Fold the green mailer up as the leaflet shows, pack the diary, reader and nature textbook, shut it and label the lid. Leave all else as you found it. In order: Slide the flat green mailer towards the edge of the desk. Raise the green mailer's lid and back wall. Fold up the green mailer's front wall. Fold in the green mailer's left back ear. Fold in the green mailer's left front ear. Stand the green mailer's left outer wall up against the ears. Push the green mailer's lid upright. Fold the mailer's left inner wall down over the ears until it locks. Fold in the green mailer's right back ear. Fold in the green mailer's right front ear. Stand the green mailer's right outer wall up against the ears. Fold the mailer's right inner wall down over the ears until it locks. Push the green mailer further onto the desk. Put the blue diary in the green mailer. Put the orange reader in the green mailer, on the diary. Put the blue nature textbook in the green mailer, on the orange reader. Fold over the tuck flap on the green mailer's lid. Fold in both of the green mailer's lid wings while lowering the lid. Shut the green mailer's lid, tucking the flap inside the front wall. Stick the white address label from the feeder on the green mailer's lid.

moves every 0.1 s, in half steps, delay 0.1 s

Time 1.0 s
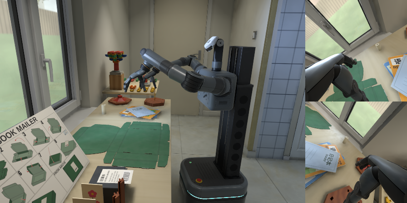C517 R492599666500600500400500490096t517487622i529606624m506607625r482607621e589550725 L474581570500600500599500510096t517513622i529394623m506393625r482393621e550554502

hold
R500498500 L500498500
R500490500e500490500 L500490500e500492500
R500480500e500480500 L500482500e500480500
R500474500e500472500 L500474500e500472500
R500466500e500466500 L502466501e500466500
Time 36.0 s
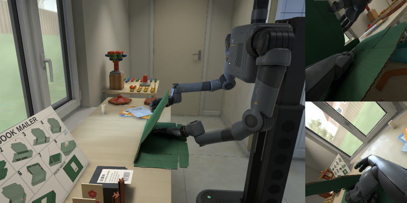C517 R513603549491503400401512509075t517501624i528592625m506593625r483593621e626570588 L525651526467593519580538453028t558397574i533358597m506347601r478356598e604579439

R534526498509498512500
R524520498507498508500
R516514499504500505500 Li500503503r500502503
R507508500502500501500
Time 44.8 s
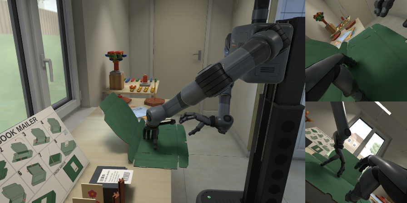C517 R550621513419558503442418501075t517501624i528592625m506593625r483593621e623570588 L503635496498600499521500402096t517511623i529396624m506394625r482395621e548535413

R506506492498498509500
hold
hold
Lm500511503
hold
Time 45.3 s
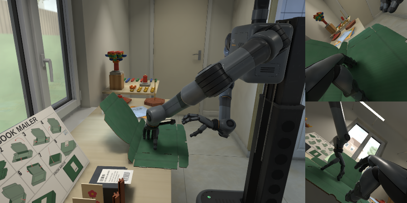C517 R552622512415552502448415501075t517501624i528592625m506593625r483593621e622572585 L503635496498600499521500402096t517511623i529396624m506394624r482395621e548535413

hold
R493504500 Lm500512503
R492506501
R492504501
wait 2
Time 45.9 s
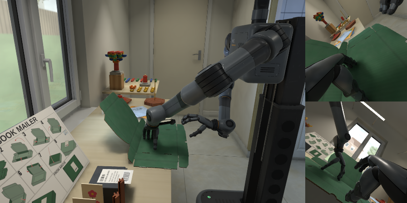C517 R551622512415553502447415501075t517501624i528592625m506593625r483593621e622572585 L503635496498600499521500402096t517511623i529396624m506394624r482395621e548535413

R494504501
R494518498
R492534497
R488548496
R481554498500498497500
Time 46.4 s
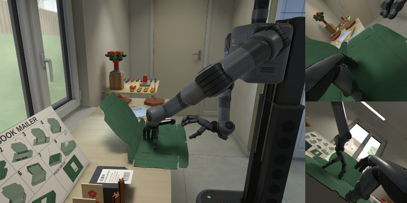C517 R551626512415552502448415501075t517501624i528592625m506593625r483593621e621573583 L503635496498600499521500402096t517511623i529396624m506394624r482395621e548535414

R466540502
R453520502 Lm500512503
R455502503500500490500
R465490503499500482500
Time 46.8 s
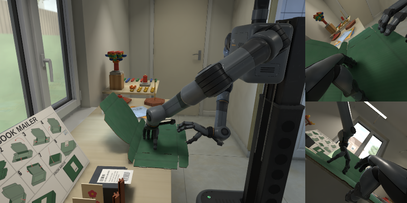C517 R544634511415553501447415501075t517501624i528592625m506593625r483593621e617575578 L503635496498600499521500402096t517511623i529396624m506394624r482395621e548535414

R479482502501500473500 Lm500512503
R483476502500500467500t500501500
R480474500499500464500t500503500
R477474500499500464500t499506500
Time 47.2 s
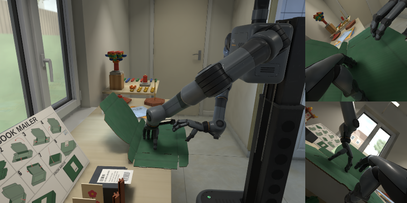C517 R540631512427568501432427501079t517497623i528592625m506593625r483593621e618573584 L503635496498600499521500402096t517511623i529396624m506394624r482395621e548535414

R473478502499500464500t499508501 Lm500512503
R469482501499500464500t499509501
R463484502498500466500t499509501e495500504 Lt499500500
R460486503498502466500t500510501e486502499
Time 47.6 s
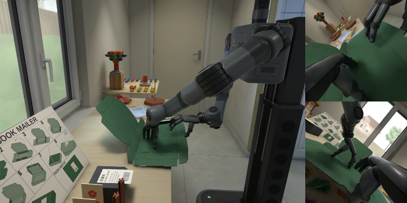C517 R537627512448585501415448501080t516496623i528592625m506593625r483593621e622571587 L502634496498600499521500402096t517511622i529396624m506395624r482395621e548535413

R459492501499502464500t500511501
R460498503499500464500t500512501
R460500503499500464500t501511501 Lm500513503
R458502503499500464500t501511501
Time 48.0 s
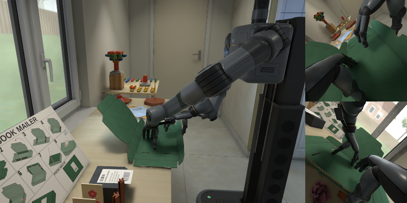C517 R531626513475597500403475501077t516499623i528592625m506593625r483593621e616572585 L502635496498600499521500402096t517511622i529396624m506394624r482395621e548535414

R456506502499500464500
R453512502499500464500
R452516501499500469500t501512502
R455518503499500474500t502513502 Lm500514503
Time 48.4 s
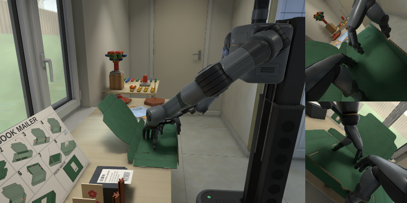C517 R525628513498600500400498501078t516498623i528592625m506593625r483593621e608573582 L502635496498600499521499402096t517511622i529396624m506394624r482395621e548535414

R462514504502502484500t502515502
R468512503502502494500
R476508502t502517501
Rt503517501
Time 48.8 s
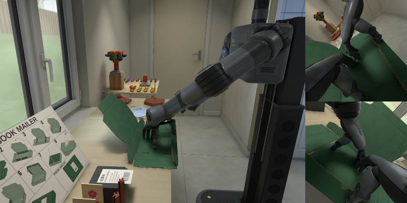C517 R519630513510599500401510501079t516497623i528592625m506593625r483593621e600573579 L502635496498600499521499402096t517511622i529396624m506394624r482395621e548535414

Rt503517501
Lm500515502
Rt503517500
hold
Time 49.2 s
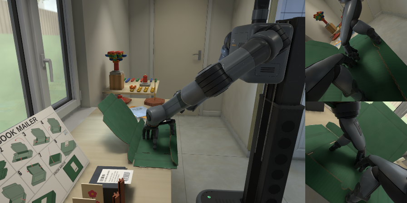C517 R518630513510599500401510501077t517499624i528592625m506593625r483593621e600573579 L502635496498600499521499402096t517511622i529396624m506394624r482395621e548536414

Rt502518500 Lm500515503
hold
R490506503501502498500
R496504502501500496500
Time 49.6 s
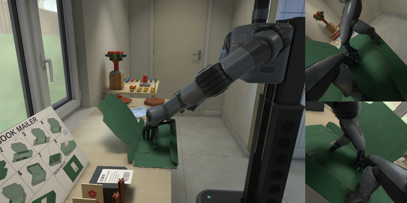C517 R518630513510599499401510501075t517501623i528592625m506593625r483593621e600573579 L502635496498600499522499402096t517511622i529396624m506394624r482395621e548536414

R504502501500500493500e494498505
R513500500500502490500
R521498496501500486500 Lm500516504
R526498495502500484500t502508501
